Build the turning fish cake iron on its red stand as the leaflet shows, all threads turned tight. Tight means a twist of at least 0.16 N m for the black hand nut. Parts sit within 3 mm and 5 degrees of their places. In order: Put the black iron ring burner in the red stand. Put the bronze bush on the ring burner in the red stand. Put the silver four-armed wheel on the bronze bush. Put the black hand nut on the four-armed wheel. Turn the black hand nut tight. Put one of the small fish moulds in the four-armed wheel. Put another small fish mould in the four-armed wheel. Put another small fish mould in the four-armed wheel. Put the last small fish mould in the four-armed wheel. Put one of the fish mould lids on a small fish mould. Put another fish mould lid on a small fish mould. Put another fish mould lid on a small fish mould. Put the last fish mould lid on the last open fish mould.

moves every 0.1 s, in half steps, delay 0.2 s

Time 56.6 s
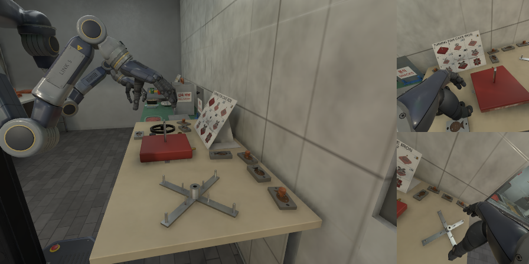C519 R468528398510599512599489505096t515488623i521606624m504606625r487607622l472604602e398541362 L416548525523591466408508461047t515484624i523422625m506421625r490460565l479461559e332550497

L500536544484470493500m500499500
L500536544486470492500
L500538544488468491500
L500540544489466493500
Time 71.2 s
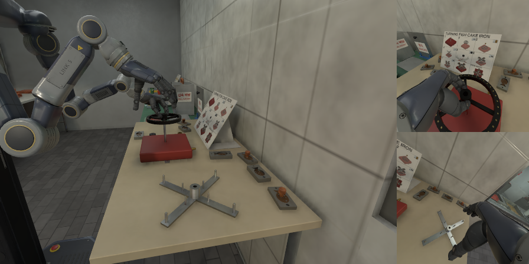C519 R468528398510599512599489505096t515488623i521606624m504606625r487607622l472604602e398541362 L457560492548584475447506416022t515472624i523434626m506436625r490457556l478458551e346551493

L496504500
L495504499
L496502498
L497498499
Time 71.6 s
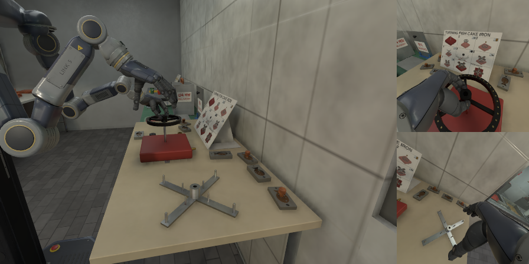C519 R468528398510599512599489505096t515488623i521606624m504606625r487607622l472604602e398541362 L457562492548584475447506416022t515472624i523434626m506436625r490457556l478458551e345551492

hold
hold
L496508500
L496526500
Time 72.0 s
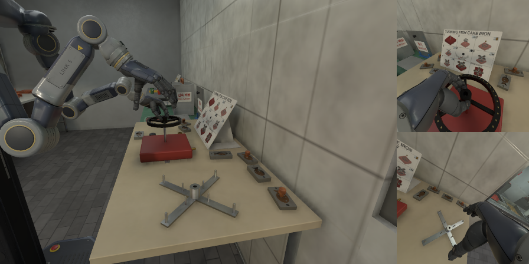C519 R468528398510599512599489505096t515488623i521606624m504606625r487607622l472604602e398541362 L457563492548584475447506416022t515472624i523434626m506436625r490457556l478458551e344551491

L495544499e487506489
L496554498502498499500e486506488
L496558500
L496558500
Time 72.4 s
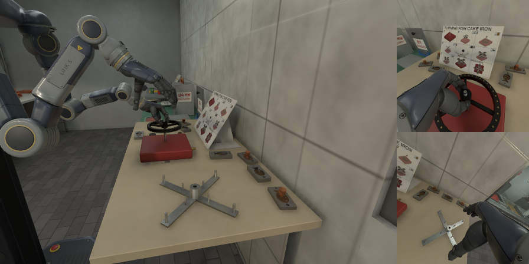C519 R468528398510599512599489505096t515488623i521606624m504606625r487607622l472604602e398541362 L457571493549584475447506416022t515472624i523434626m506436625r490457556l478458551e342552489

L496556500500498500500
L497550499
L497536499
L495520499
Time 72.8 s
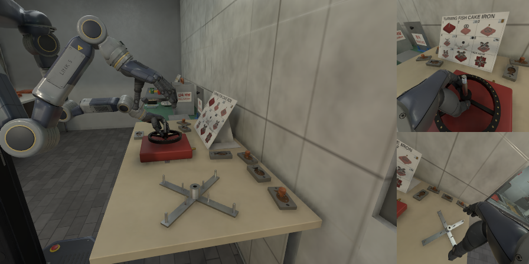C519 R468528398510599512599489505096t515488623i521606624m504606625r487607622l472604602e398541362 L457585493549584476448506415022t515472624i523434626m506436625r490457556l478458551e339553485

L495504499
hold
hold
L497498499
